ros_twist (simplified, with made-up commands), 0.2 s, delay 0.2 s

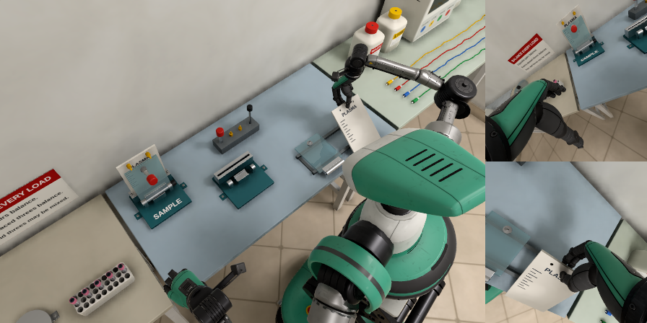R 402 -394 125, -54 11 -84, 82 -17 -55, 4, tips 15 41 122, 23 60 123, 6 58 124, -10 43 56, -22 42 51. L 337 467 221, 0 0 -100, -100 0 0, 96, tips 15 12 123, 21 -106 124, 4 -106 125, -13 -107 122, -28 -104 102. Base. Camera 79 531 1201, 36 -38 -85, -76 -65 -3

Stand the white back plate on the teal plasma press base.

right_twist: {linear: {x: -0.079, y: 0.016, z: 0.077}, angular: {x: 0.00, y: 0.00, z: 0.00}}
right_gripper: {position: 0.000}
right_thumb: {thumb_x: -0.001, thumb_y: 0.009, thumb_z: -0.002}
right_index: {index_x: 0.000, index_y: -0.006, index_z: 0.000}
right_middle: {middle_x: 0.003, middle_y: -0.006, middle_z: 0.003}
right_ring: {ring_x: 0.000, ring_y: 0.000, ring_z: 0.000}
right_little: {little_x: 0.000, little_y: 0.000, little_z: 0.000}
left_twist: {linear: {x: 0.000, y: 0.000, z: 0.000}, angular: {x: 0.00, y: 0.00, z: 0.00}}
left_gripper: {position: 0.096}
left_thumb: {thumb_x: 0.000, thumb_y: 0.000, thumb_z: 0.000}
left_index: {index_x: 0.000, index_y: 0.000, index_z: 0.000}
left_middle: {middle_x: 0.000, middle_y: 0.000, middle_z: 0.000}
left_ring: {ring_x: 0.000, ring_y: 0.000, ring_z: 0.000}
left_little: {little_x: 0.000, little_y: 0.000, little_z: 0.000}
cmd_vel: {linear: {x: 0.000, y: 0.000}, angular: {z: 0.00}}
